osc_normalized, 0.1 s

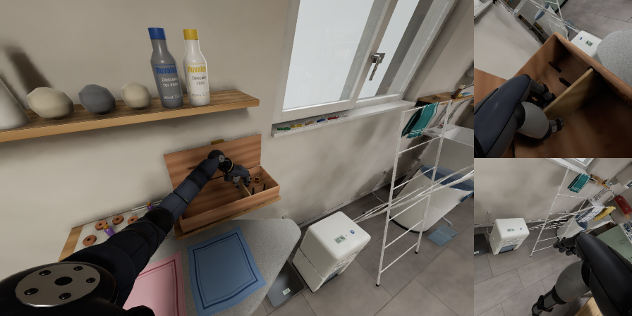R 334 -511 1442, 0 0 -100, 100 0 0, 96, tips 15 -12 123, 21 106 124, 4 106 125, -13 107 122, -28 104 102. L 659 268 1019, 8 1 -100, -70 72 -5, 17, tips 15 -31 125, 20 -63 125, 4 -63 125, -12 -64 121, -27 -66 109. Base. Head 26 34. Camera 130 38 1581, 74 36 -56, 44 -90 0

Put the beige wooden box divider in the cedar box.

[0.000, 0.000, 0.000, 0.000, 0.000, 0.000, -1.00, 0.000, 0.000, 0.000, 0.000, 0.000, 0.000, 0.000, 0.000, 0.000, 0.000, 0.000, 0.000, 0.000, 0.000, 0.000, -0.003, 0.001, 0.034, 0.000, 0.000, 0.000, 0.65, 0.000, 0.000, 0.000, 0.000, 0.000, 0.000, 0.000, 0.000, 0.000, 0.000, 0.000, 0.000, 0.000, 0.000, 0.000, 0.000, 0.000, 0.000, 0.000, 0.000]
